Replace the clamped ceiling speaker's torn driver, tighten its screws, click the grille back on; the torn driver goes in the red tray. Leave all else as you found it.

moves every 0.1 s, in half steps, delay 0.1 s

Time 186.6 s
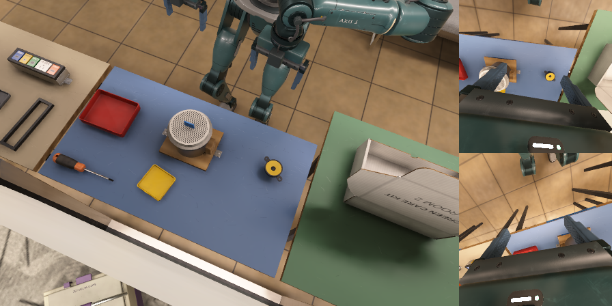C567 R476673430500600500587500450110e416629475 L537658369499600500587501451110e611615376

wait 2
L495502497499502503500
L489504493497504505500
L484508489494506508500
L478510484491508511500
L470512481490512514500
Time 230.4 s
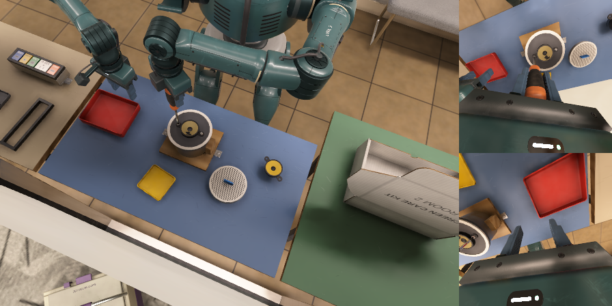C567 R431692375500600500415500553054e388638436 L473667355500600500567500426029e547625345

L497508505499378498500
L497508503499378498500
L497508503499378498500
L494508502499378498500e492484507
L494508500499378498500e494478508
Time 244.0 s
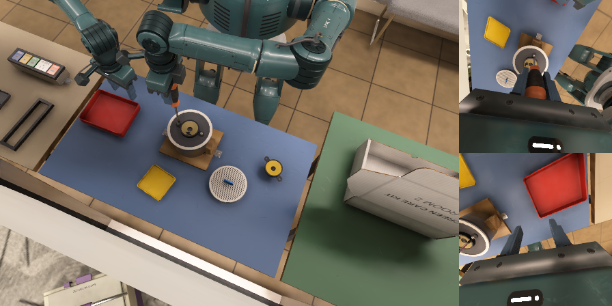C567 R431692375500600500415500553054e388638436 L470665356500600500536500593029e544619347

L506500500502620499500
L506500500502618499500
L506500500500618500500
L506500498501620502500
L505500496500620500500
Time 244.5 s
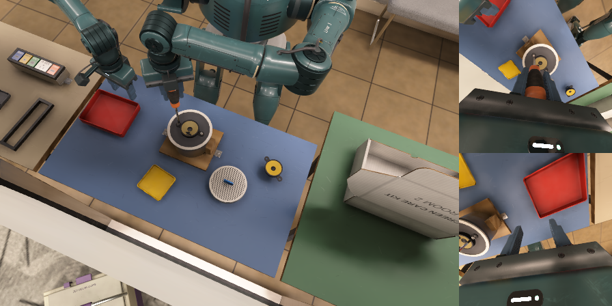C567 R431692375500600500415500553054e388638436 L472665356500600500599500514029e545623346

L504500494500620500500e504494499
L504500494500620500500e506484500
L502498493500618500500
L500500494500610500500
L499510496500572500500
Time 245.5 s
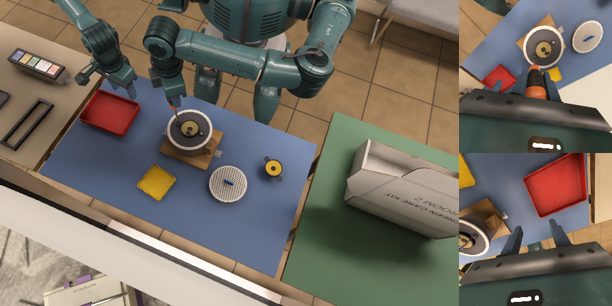C567 R431692375500600500415500553054e388638436 L473667355500600500531500405029e547624345

L501508504500404500500
L500508506499378498500
L497508505499376498500
L497508505499376498500
L497508503499376498500
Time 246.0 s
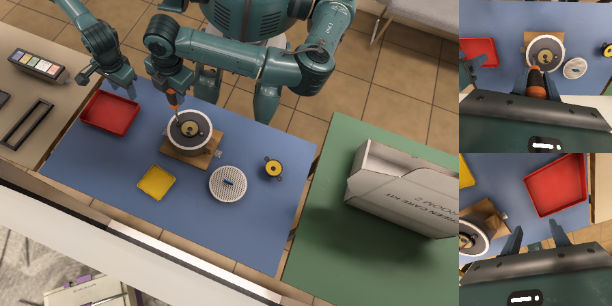C567 R431692375500600500415500553054e388638436 L473667356499600500592501462029e547621345

L494508502499376498500
L494508502499376498500
L496508499499376498500
L496508499499376498500
L495508497501378497500
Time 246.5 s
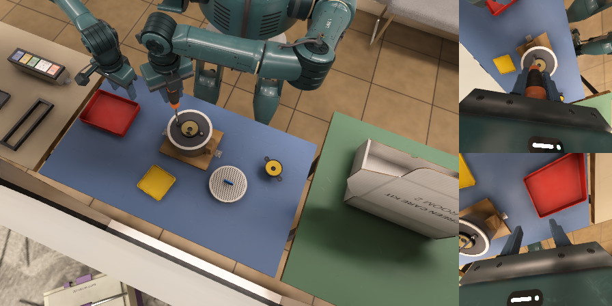C567 R431692375500600500415500553054e388638436 L471667357499600500577501564029e546618347

L496508495501376497500e492482509
L498508494501376497500e495476510
L499508496501376497500e494482508
L501508496501376496500e494484508
L501508496501376497500
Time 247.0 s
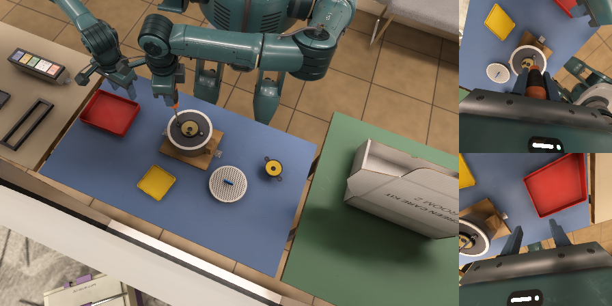C567 R431692375500600500415500553054e388638436 L470667355499600500489500599029e545614348

L503508495501376497500
L504508494501376497500
L505508496501376497500
L505508496501376497500
L506508498501376497500
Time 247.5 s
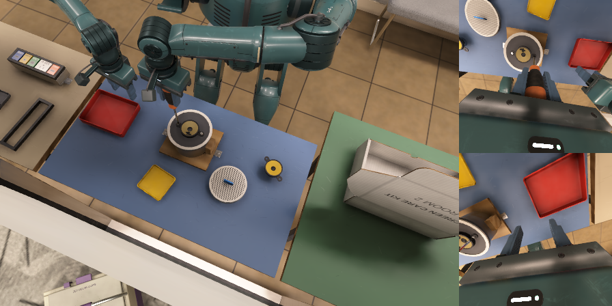C567 R431692375500600500415500553054e388638436 L470667354499600500407499536029e545608350

L508508499499376498500
L509508501500376500500
L509508501500376500500
L507508502502376499500
L505508503501384497500e495470523
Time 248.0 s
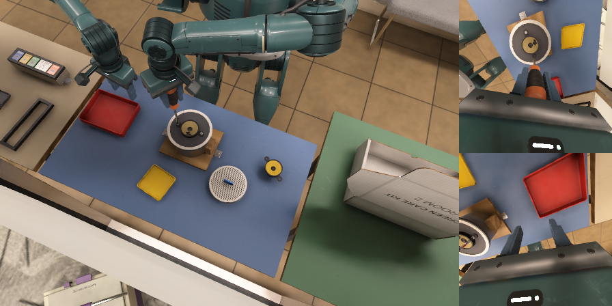C567 R431692375500600500415500553054e388638436 L472667353499600500425499434029e546602353

L503508503499426498500
L501508502499470498500
hold
hold
L502490499500500500500
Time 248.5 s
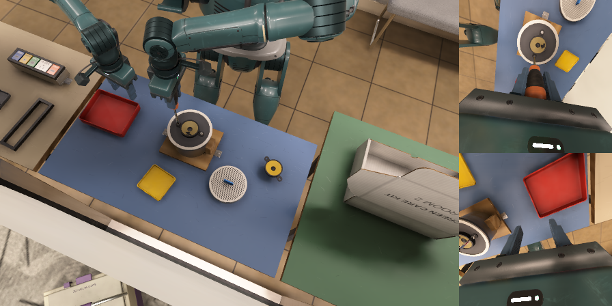C567 R431692375500600500415500553054e388638436 L472667354500600500470500405029e546597356

L502476499500506500500
L504472499500532500500
L508484497500562500500
L511494496500588500500
L515498495500606500500
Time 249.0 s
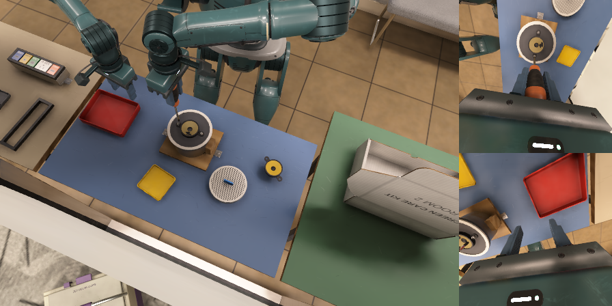C567 R431692375500600500415500553054e388638436 L473663353500600500449500414029e547597356

L515500495500614500500
L513500496500614500500
L513500496502616499500
L513500496502616499500
L515500495500614500500
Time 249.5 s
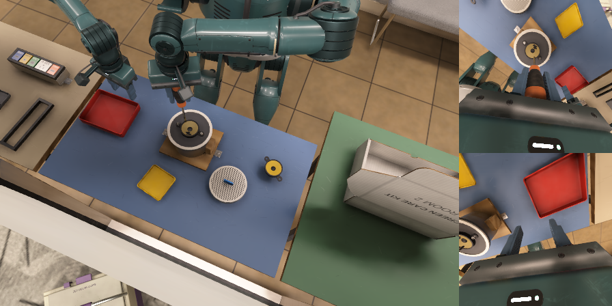C567 R431692375500600500415500553054e388638436 L477663352500600500400500496029e552603350

L515500495501614502500
L513500496500614500500
L513500494500616500500
L513500496500616500500
L515500495502616499500
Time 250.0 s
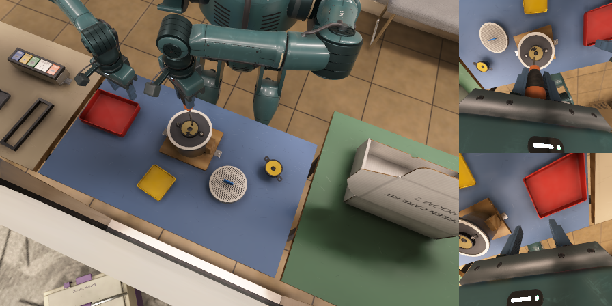C567 R431692375500600500415500553054e388638436 L481662351500600500446500584029e555610345

L515500495502616499500
L513500496500614500500
L513502496501616502500
L515500495500614500500
L515500495502616499500
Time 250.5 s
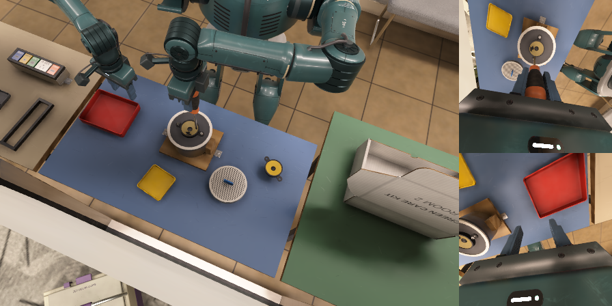C567 R431692375500600500415500553054e388638436 L485663349500600500554500584029e560617342

L513500496500616500500
L513500496500616500500
L515500495500616500500
L513500496502616499500
L513500496502616499500
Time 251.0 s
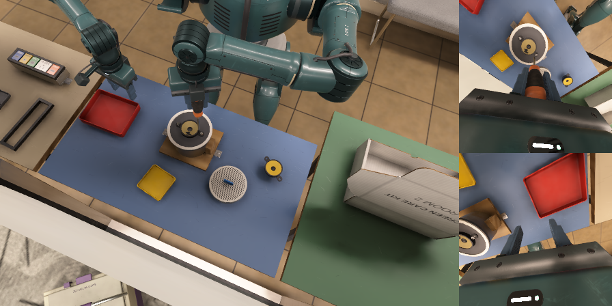C567 R431692375500600500415500553054e388638436 L488663348500600500600500507029e562621340

L511500496500614500500
L509502497500612500500
L506506498500602500500
L502508499500588500500
L500504500500564500500
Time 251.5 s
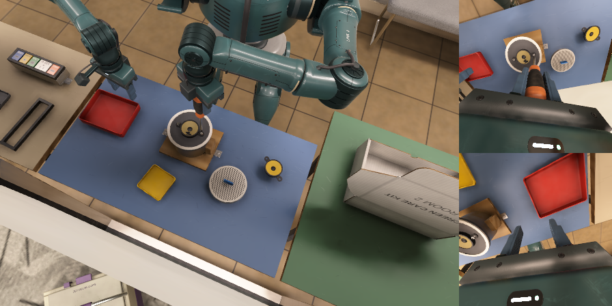C567 R431692375500600500415500553054e388638436 L491663347500600500559500420029e564625339

L500502500500542500500
L500502500500522500500
hold
hold
L498506501
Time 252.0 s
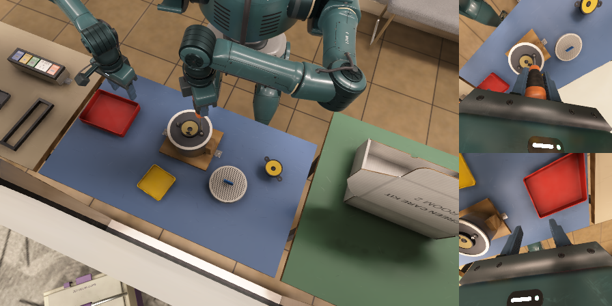C567 R431692375500600500415500553054e388638436 L491664347500600500528500404029e563626339

L498510501
L498512501
L500508500
L500506500
L500508500
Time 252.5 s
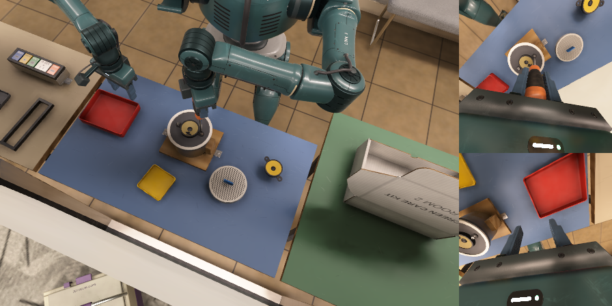C567 R431692375500600500415500553054e388638436 L491666347500600500529500404029e563628339

L500510500
L500510500
L500508500
hold
hold
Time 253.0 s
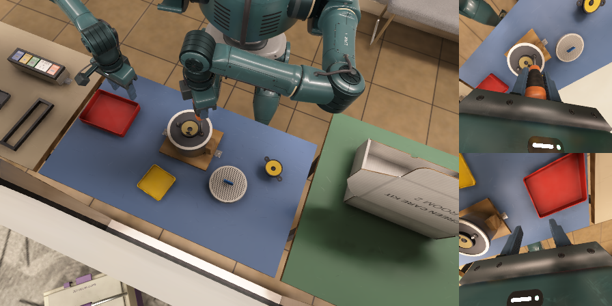C567 R431692375500600500415500553054e388638436 L491668347500600499529499404029e564628339

L501508502500454500500
L499508504500406500500e504490501
L499510504500382500500
L497508505500378500500
L497508505500380500500
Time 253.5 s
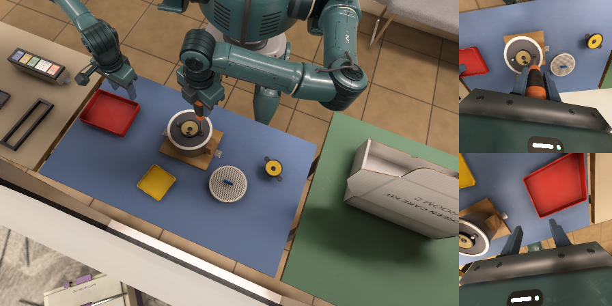C567 R431692375500600500415500553054e388638436 L491668348500600500580500440029e564626339

L496508506500380500500
L495508504499380498500
L494508502499380498500
L494508500501380497500
L496508499502378499500
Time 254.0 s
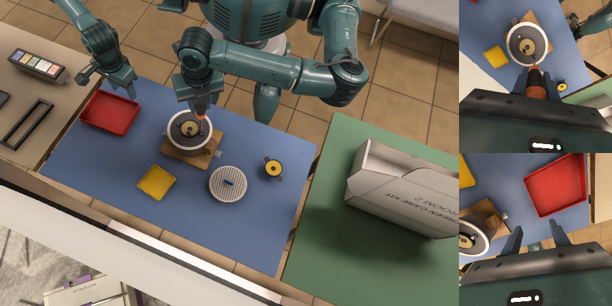C567 R431692375500600500415500553054e388638436 L489668349500600500591501541029e563623339

L496508499500380500500
L495510497499380498500e497482505
L496510495501380497500e496480506
L498510494502380499500
L499510496502380499500
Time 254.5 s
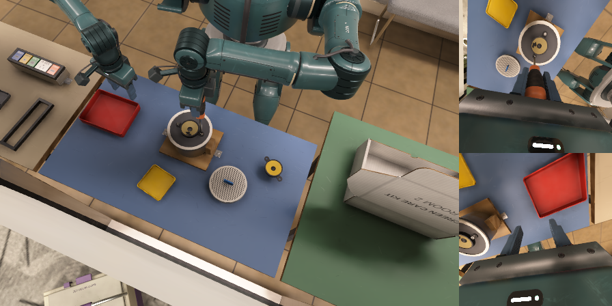C567 R431692375500600500415500553054e388638436 L488667348499600499508501600029e562618341

L500510494502378499500
L501510496502378499500
L503510495502380499500
L503510495502378499500
L505510496502378499500
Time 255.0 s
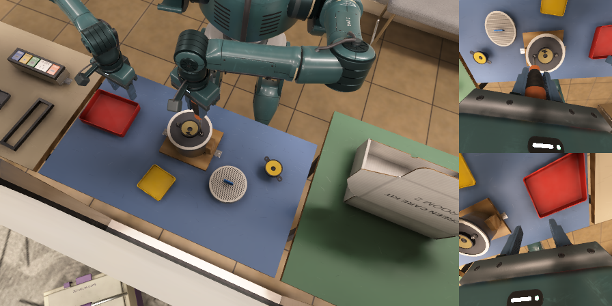C567 R431692375500600500415500553054e388638436 L488667346500600499416500554029e563614342

L506510498502380499500
L506508498502388499500
L504500499502428499500
L500492500502478499500
L497490503503542501500
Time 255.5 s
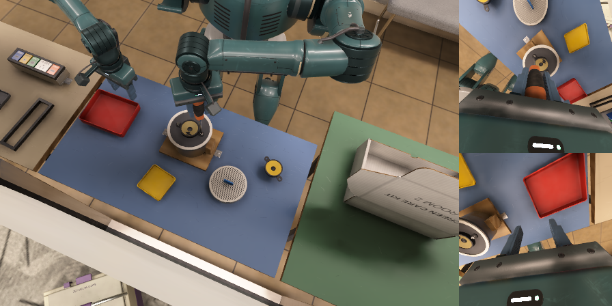C567 R431692375500600500415500553054e388638436 L489667346500600500404500473029e563609344

L495492504501590502500
L497498503500612500500
L495498504500618500500
L496500506500618500500
L498500507500620500500
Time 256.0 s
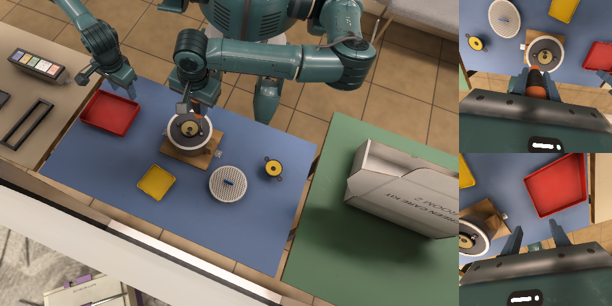C567 R431692375500600500415500553054e388638436 L488666347500600500416500554029e563613342

L501500508500620500500
L500500506501620502500
L502500506503618501500
L504498505500618500500
L506500504500620500500
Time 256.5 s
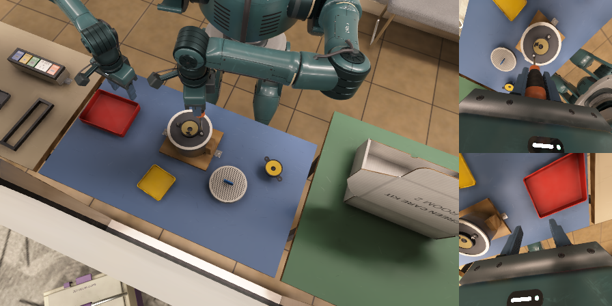C567 R431692375500600500415500553054e388638436 L488666348500600500506500600029e562618341

L506500504500620500500
L507500502502618499500
L507498502500620500500
L506500500500618500500
L506500498500618500500
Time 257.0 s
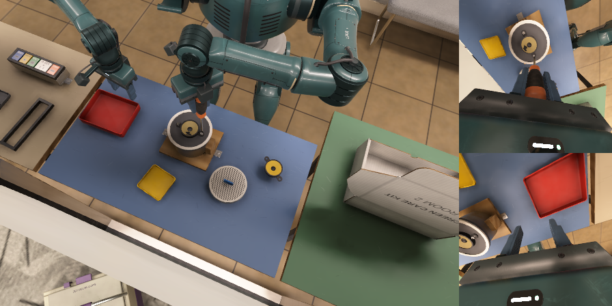C567 R431692375500600500415500553054e388638436 L489666349500600500591500542029e563623340

L505500496502620499500
L505500496502620499500
L504500494501618502500
L504500494501618502500e506492500
L502500493500620500500e507482502
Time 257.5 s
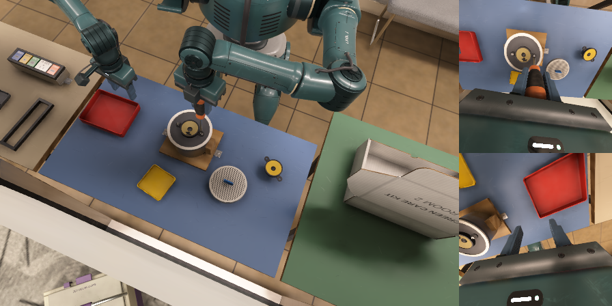C567 R431692375500600500415500553054e388638436 L491666348500600500580500441029e564626339

L500500494500612500500
L499510496500572500500
L500520500
L500516500
L500510500500500500500
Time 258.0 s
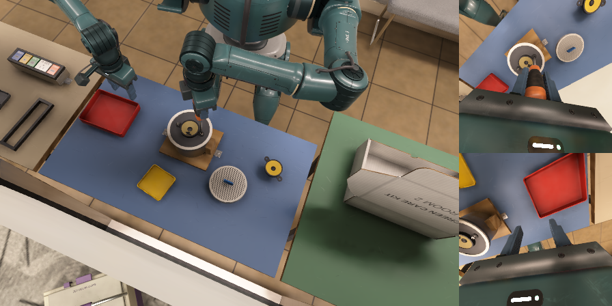C567 R431692375500600500415500553054e388638436 L491667347500600500529500404029e564626339

hold
hold
L501508502500452500500
L500508506500404500500
L500508506500380500500
L498506507500380500500e503480503
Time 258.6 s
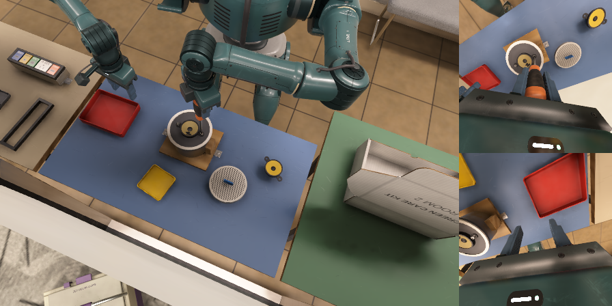C567 R431692375500600500415500553054e388638436 L491668347500600500557500418029e564625339

L497506505499378498500
L495506504499378498500
L495506504499378498500
L496506501499380498500
L496506501499378498500
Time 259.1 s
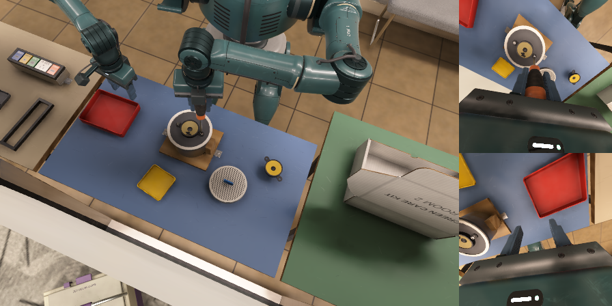C567 R431692375500600500415500553054e388638436 L490668349500600500599500510029e564620340

L496506499501378497500
L495506497501380497500
L495506497501378497500
L497506497499380498500
L499506496499378498500e496478508
